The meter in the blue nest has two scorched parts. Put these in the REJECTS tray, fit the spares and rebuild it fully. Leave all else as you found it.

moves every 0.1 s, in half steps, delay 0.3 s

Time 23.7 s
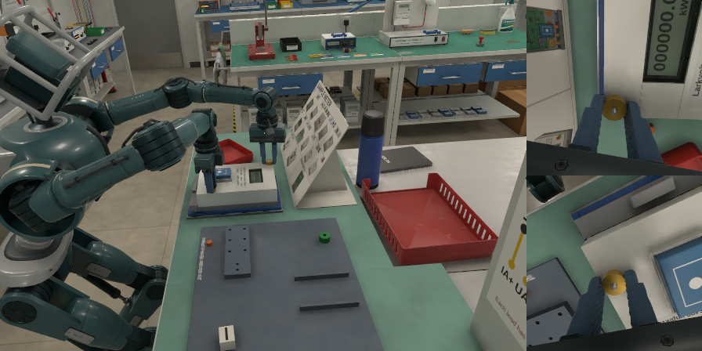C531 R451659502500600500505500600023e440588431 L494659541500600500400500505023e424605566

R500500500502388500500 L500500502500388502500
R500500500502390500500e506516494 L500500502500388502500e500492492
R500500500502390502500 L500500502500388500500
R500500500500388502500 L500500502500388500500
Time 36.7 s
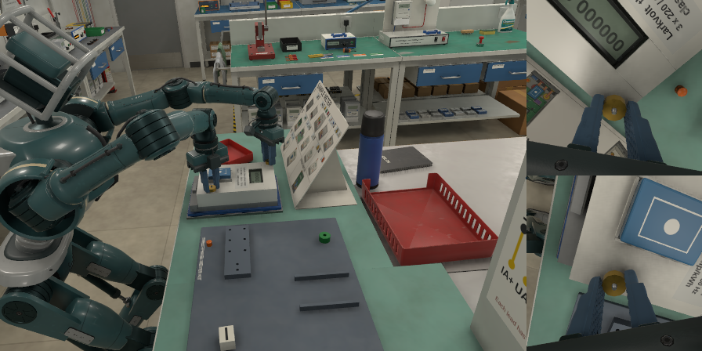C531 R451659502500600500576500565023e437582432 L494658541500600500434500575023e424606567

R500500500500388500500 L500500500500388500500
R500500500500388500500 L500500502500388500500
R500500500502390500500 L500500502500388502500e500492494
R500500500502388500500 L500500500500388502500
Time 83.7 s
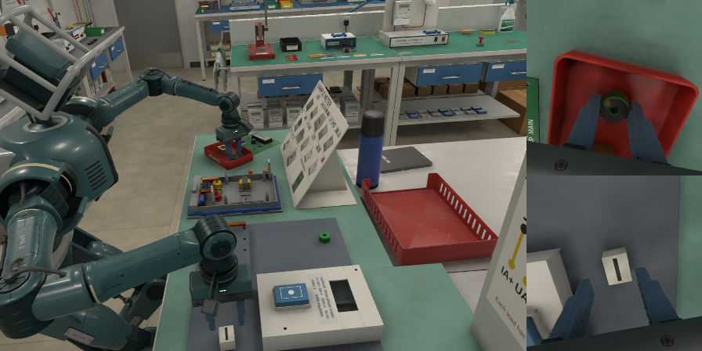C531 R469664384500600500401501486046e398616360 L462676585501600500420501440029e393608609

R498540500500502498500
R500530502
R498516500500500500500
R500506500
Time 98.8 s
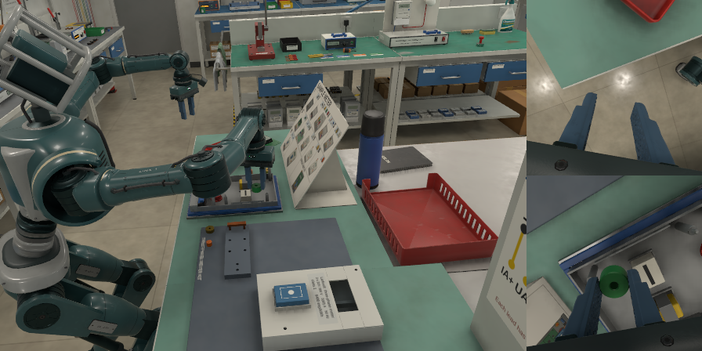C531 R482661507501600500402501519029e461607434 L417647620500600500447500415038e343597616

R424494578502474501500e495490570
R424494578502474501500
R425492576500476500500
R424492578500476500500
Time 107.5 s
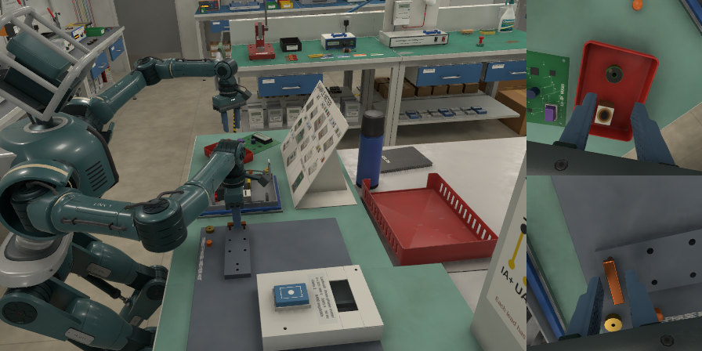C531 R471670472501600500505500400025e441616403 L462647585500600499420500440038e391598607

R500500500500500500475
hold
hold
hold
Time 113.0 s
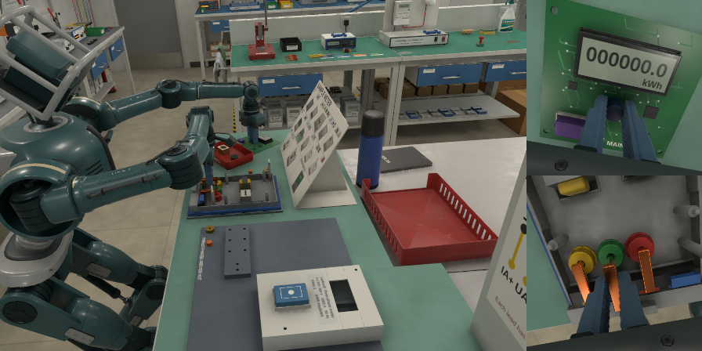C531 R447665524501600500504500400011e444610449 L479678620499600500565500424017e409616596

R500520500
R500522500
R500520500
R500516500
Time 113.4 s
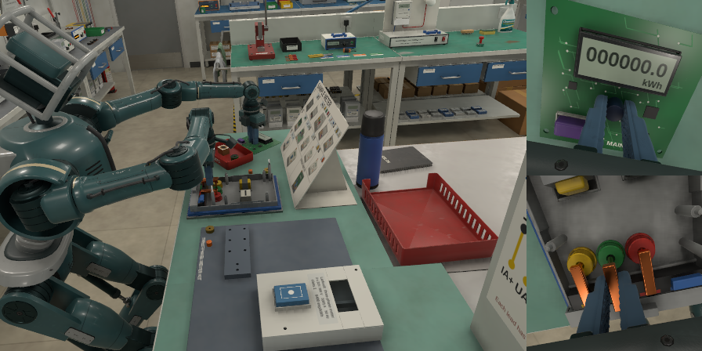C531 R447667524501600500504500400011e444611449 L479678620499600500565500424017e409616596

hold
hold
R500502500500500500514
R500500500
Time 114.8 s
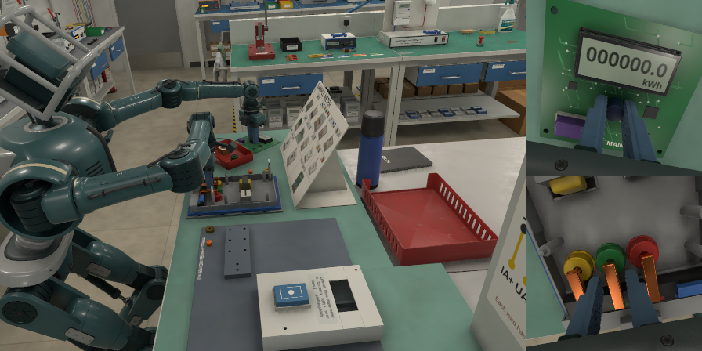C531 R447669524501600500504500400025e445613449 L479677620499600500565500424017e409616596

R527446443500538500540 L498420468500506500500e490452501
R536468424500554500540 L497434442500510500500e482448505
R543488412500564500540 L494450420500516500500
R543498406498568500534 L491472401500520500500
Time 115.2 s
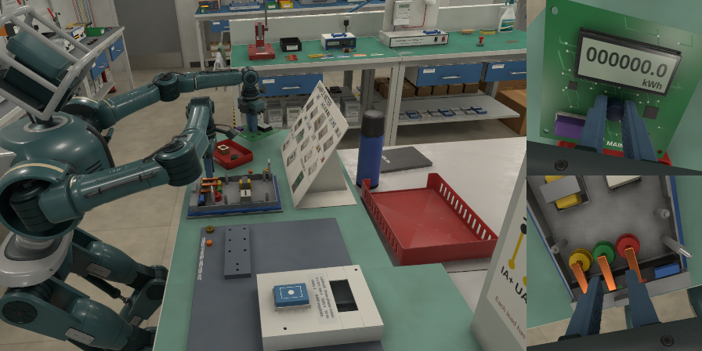C531 R449656519501600500493500400025e444606446 L478662618500600500564500423017e407609596

R545500406498568500500 L489488393500520500500
R545500406500568500500 L490496387498520500500
R545500406500568500500e486494421 L492498387498522502500e505484488
R543500406498566500500 L492498387500522502500e511484481
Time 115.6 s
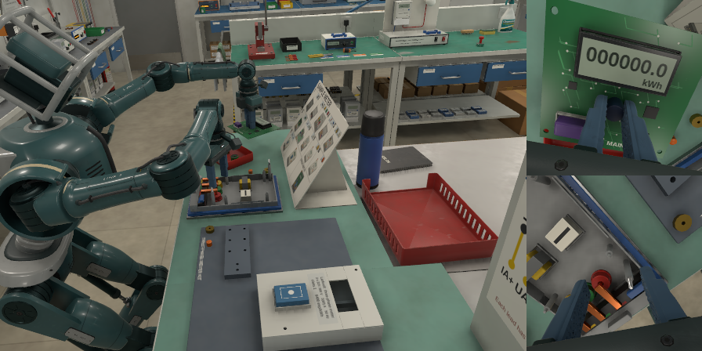C531 R458653501501600500450500414059e445604430 L477653600500600501554501416017e403600598

R545500406498568500500 L490498385500522500500e515484477
R545500406500566500500 L490498387498522500500e517488475
R545498406500568500500 L490498387498522500500e522488469
R543500406500568500500 L492496387500522500500e526490461
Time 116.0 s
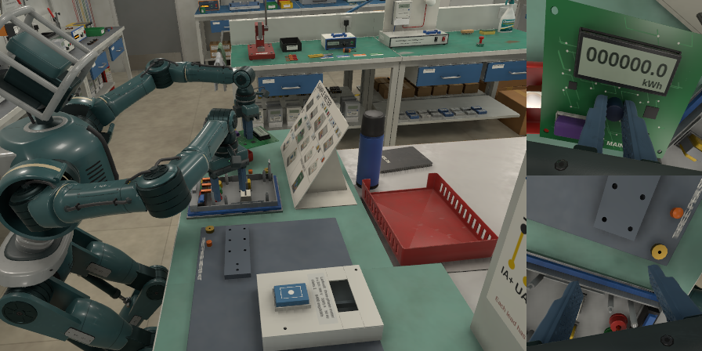C531 R468653482501600499415500448071e443603413 L476653577500600501541501409017e404597596

R543500406498566500500 L492496387500522500500e528490455
R545500406498566500500 L490496389500520500500e528490451
R545500408500566500500 L490498389498520500500e529492449
R545500408500568498500 L491498395498520500500e527494447
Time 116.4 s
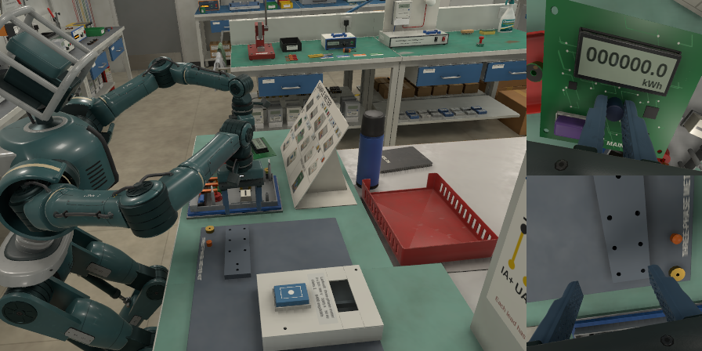C531 R477653462500600499400500495071e439604400 L474652553500600501525501403017e409595589

R545498408500568498500 L493498408500518500500
R545500406500568500500 L493498432500514498500
R545500406500566500500 L496498456500510498500
R543500408500566500500 L499500480
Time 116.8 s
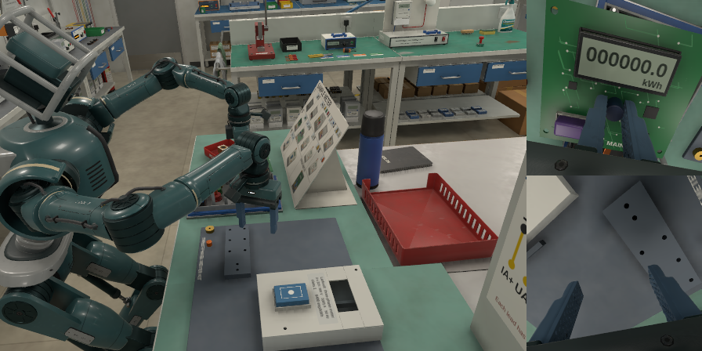C531 R486653443500600499409500542071e434605391 L473652531500600500511501401017e415593579

R545500406500568498500
R545500406500568498500
R545500408498566498500
R540500416498560500500
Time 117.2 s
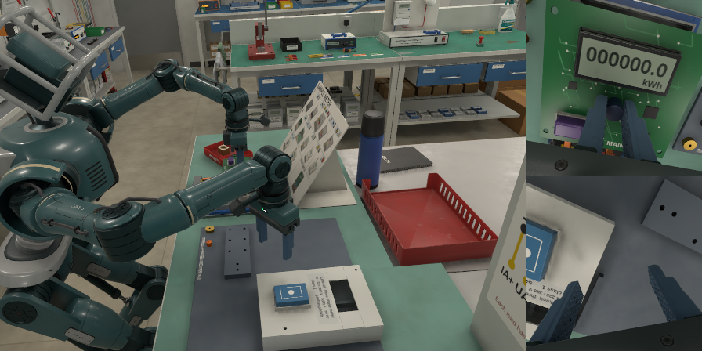C531 R496653423500600500440500580071e431606387 L472652523501600501505501400017e418593573

R534502430500552500500
R523504451500534500500
R513508475498518498500
R506506490498508498500
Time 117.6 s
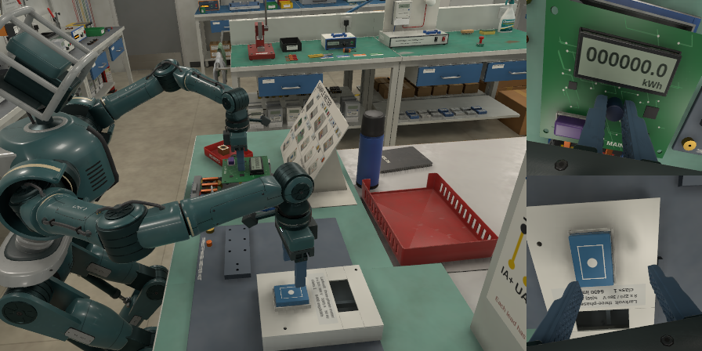C531 R505653405500600500482500598071e432607387 L472652523501600501505501400017e418593573

hold
hold
hold
hold
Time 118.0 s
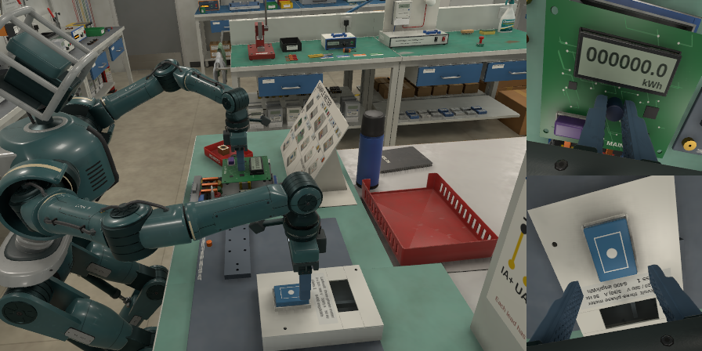C531 R507654399501600500496500600071e433608389 L472652523501600501505501400017e418593573

R502512502500498500500 L498508500
R506526504 L496520500
R506540504500498500500 L496536500
R504546504500498500500 L498546500
R500544502 L498546500e506516500
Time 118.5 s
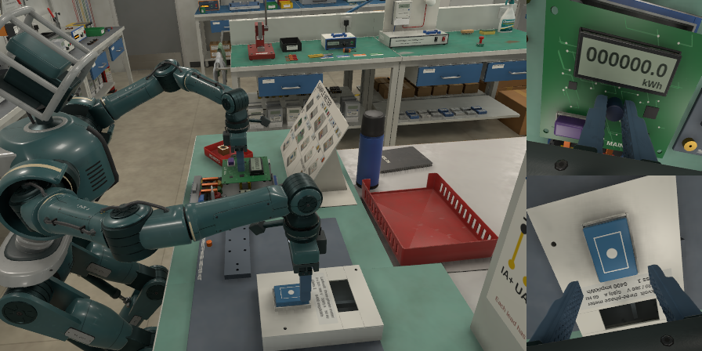C531 R508656400501600500495500600071e433608389 L472653523501600501505501400017e418593573

R500532500500500500460 L498536500e504512500
R500516498500500500460 L498524498e504508498
R500506500500500500460 L500518500
R500500502500500500460 L500510500
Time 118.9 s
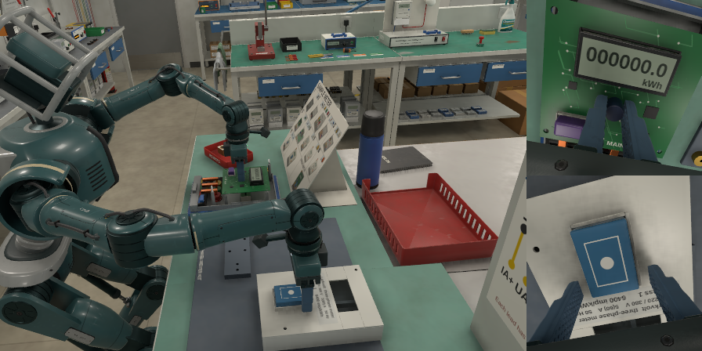C531 R508665400501600500494500600071e434612389 L472662523501600501505501400017e419597574

R500500500500500500490
R500500500500500500490
R500500500500500500490
hold
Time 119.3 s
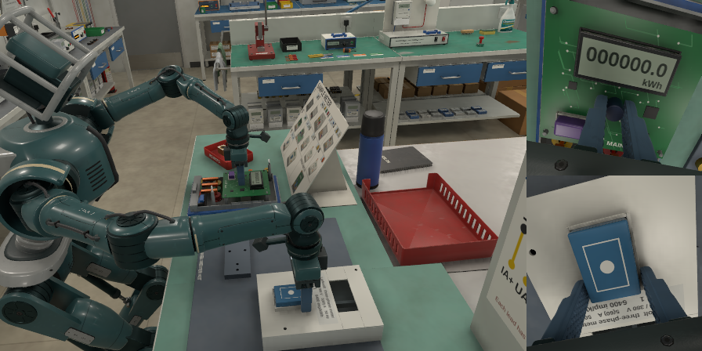C531 R508666400500600500494500600055e434613389 L472665523501600501505501400017e419598573

hold
hold
L500502500500500500517
L500500500
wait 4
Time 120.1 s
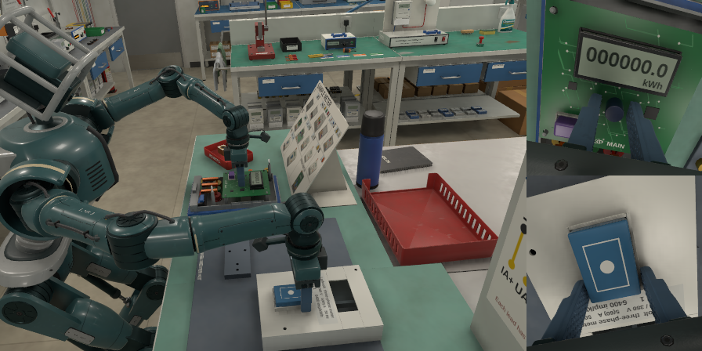C531 R508666400500600500494500600055e434613389 L472665523501600501505501400032e419598573

hold
R500486500 L500488500
R500470500 L500474502
R500444504 L500454504
R497426510 L499442512
R490420530e494460506 L500442532
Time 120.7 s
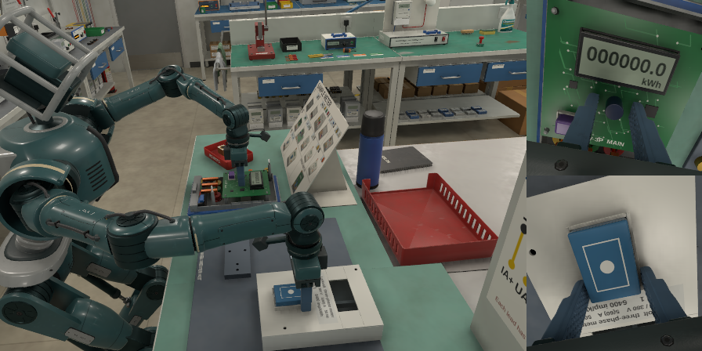C531 R508665400500600500494500600055e434612389 L472663523501600501505501400034e419598574

R479430553e494462502 L499458556
R470452579e492474498 L498474580
R465474596e494484500 L497486596
R461490604500500500500 L495492604500500502500e463500558
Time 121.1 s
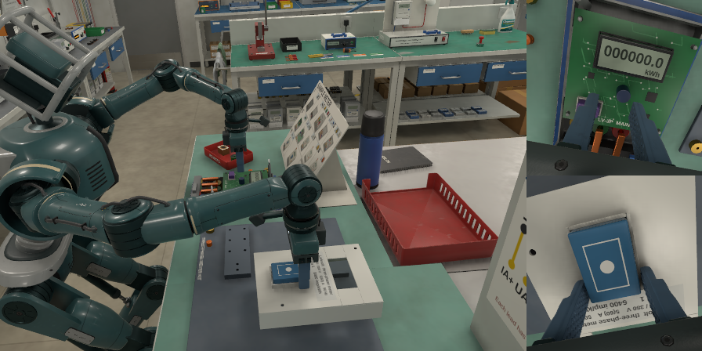C531 R507650404501600500494500600055e434606390 L472653527501600501505501400034e417594575

R458494608 L495494606e463502554
R461494606 L497492602e463506550
R460494608 L497492604e464508546
R458494610 L497492606500500500500e464506542
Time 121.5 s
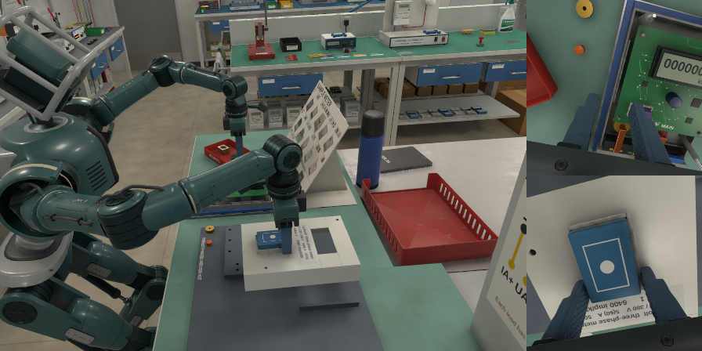C531 R499645424501600499494501600055e433602390 L470650547500600500505500400034e410593587

R458494608 L497492604
R461494606 L497492594
R461494606 L498494582
R461494606502502500500 L499496560
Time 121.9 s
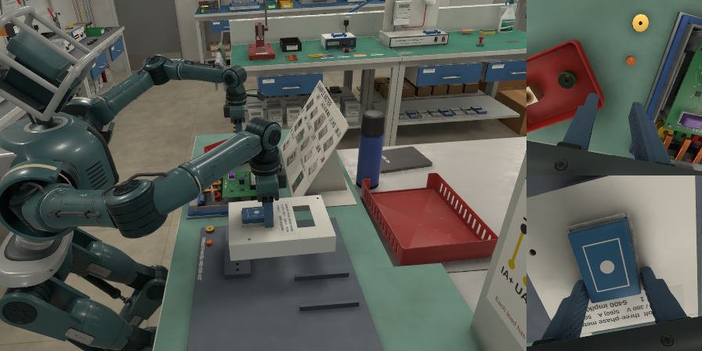C531 R490645447501600499494501600055e435600396 L469648568500600500505500400034e402594597

R459494606 L498496538
R461494606 L499498516
R459494606
R461494606 L500500500
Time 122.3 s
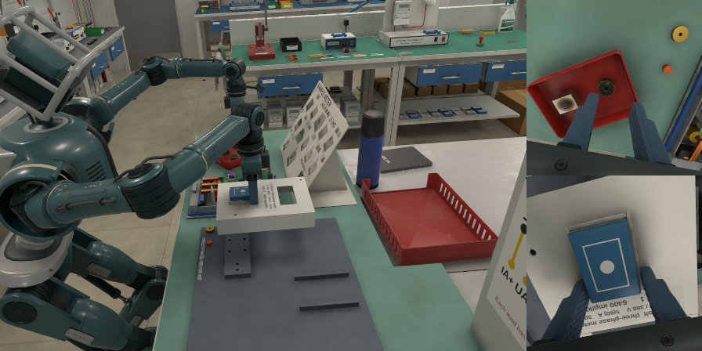C531 R482644469501600500495500600055e439598406 L468647584500600500505500400034e397596602

R461494606 L500500500
R461494606500500500500
R461496606e497486590
R463496600
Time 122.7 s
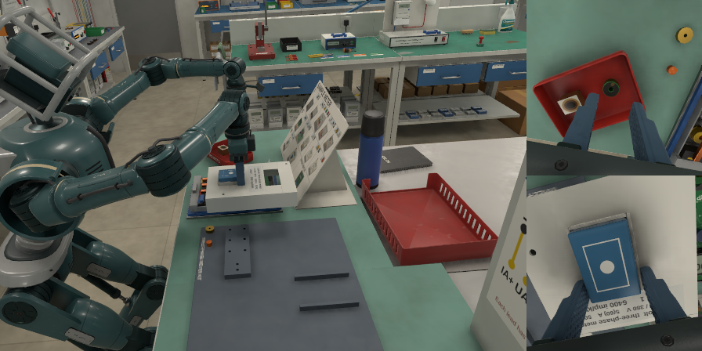C531 R474643491501600500495500600055e442596421 L468647585500600500505500400034e396597602

R465494588
R475496567
R484496541
R493498518
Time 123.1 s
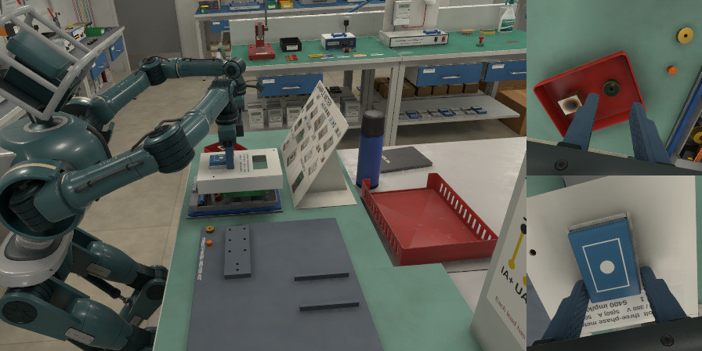C531 R465642512500600500495500600055e442594440 L468647585500600500505500400034e396596603

R498498506
hold
hold
R500506500
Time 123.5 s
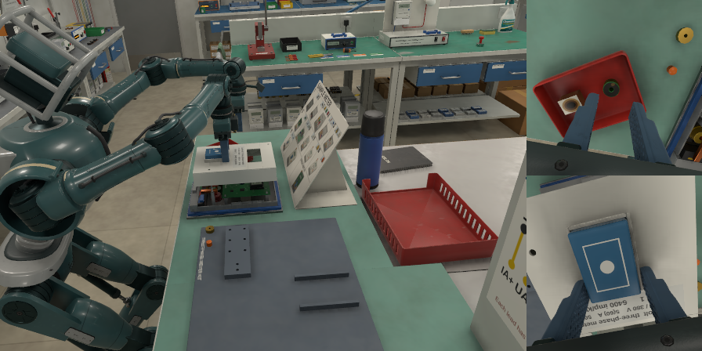C531 R462642520501600500495500600055e440594449 L468647585500600500505500400034e396596603

R502518500
R502534498
R502546498
R500548500
R500542500
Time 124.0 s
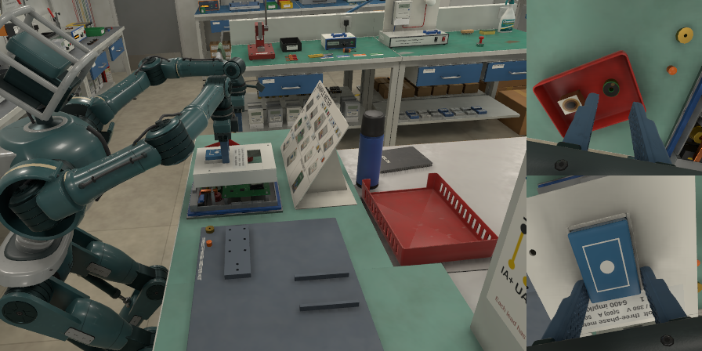C531 R462643520501600500495500600055e441595449 L468647585500600500505500400034e396596603

R500530500
R500520500
R500508500
hold
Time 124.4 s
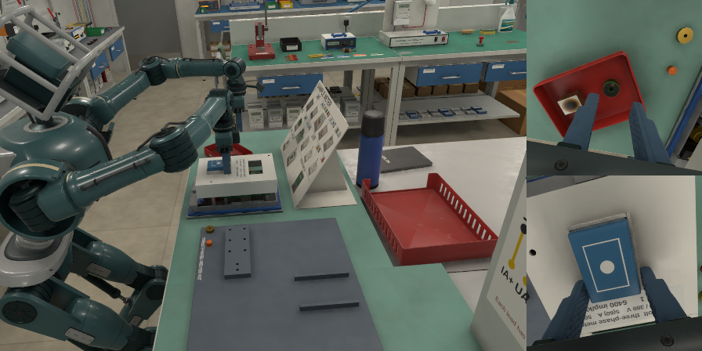C531 R463653520501600500495500600055e442599448 L468647585500600500505500400034e396596603

hold
R500506500
R500514500
R498520500
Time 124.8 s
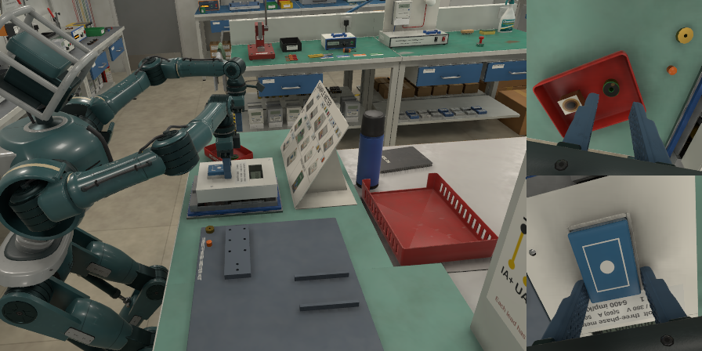C531 R463656520501600500495500600055e443600448 L468647585500600500505500400034e396596603

R500518500
R500510500
hold
hold
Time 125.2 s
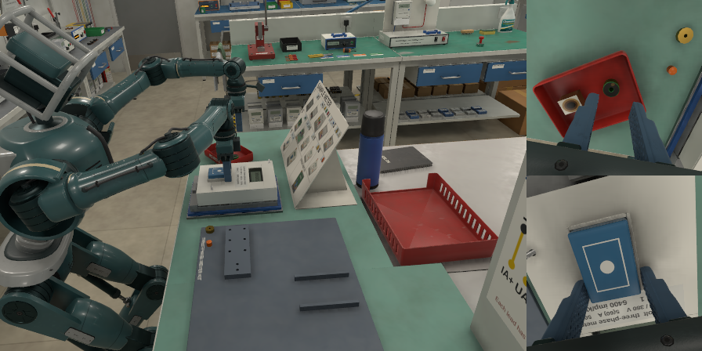C531 R463659520500600500495500600055e443602448 L468647585500600500505500400034e396596603

R500502500500502500515
R500500500
hold
hold
hold
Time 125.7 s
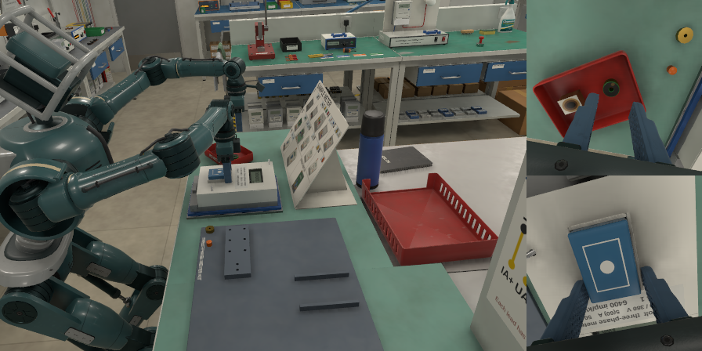C531 R463660520501600500496500600061e443602448 L468647585500600500505500400034e396596603

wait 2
R500488500 L504504496500490500503
R500474500 L510510491500476500500
R500454498500496500500 L519518481500454500500e517496483
R498444492500490500500 L525526473500434500500
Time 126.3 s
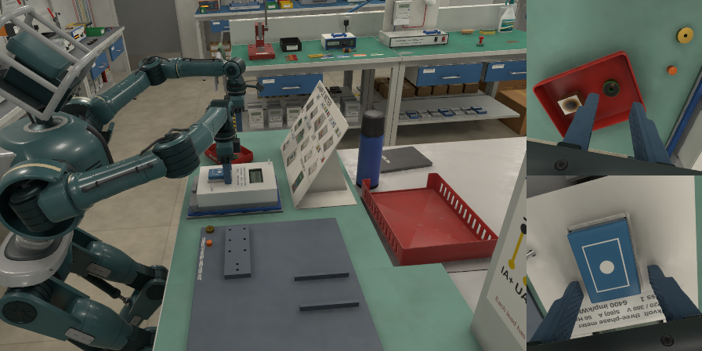C531 R463660520501600500496500600070e443602448 L468647585500600500505500400034e396596603

R493452478500470500500 L532530468500418500500
R490474461500448500466 L534534466500410500500
R487500447500428500500 L538536464500406498500e536504464
R483516439500416500500 L536536464500406498500
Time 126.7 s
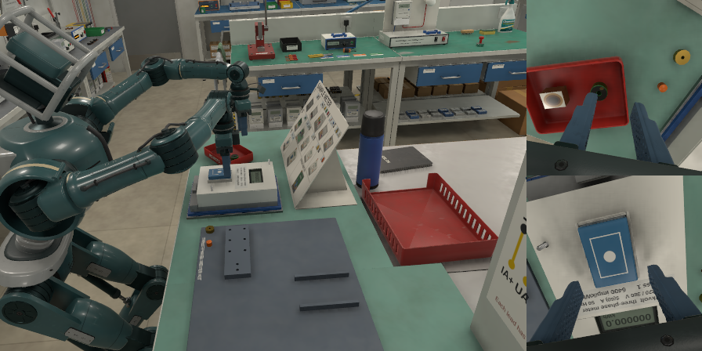C531 R462651520501600500493500600070e442598447 L472650582500600500535500406037e400596599

R481524435500412500500 L538534462500406498500
R481524437500412500500 L536534464500406500500
R481526437498410500500 L536536464500406500500e536514454
R481526435498410500500 L536534464500406498500e536512452
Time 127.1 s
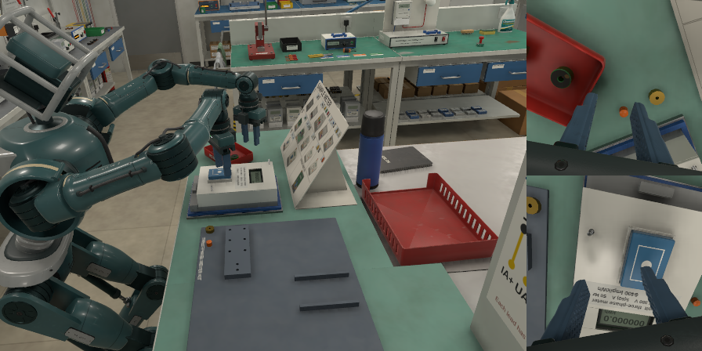C531 R460650510501600501448500585051e444598436 L480657574500600500585500447037e408598592

R481524435498412500500 L534532466500414498500e530516455
R481524435500410502500 L532528470500422498500e528518457
R481526437500412502500 L523520477500444500500
R483526437500412500500 L515512487500462500500
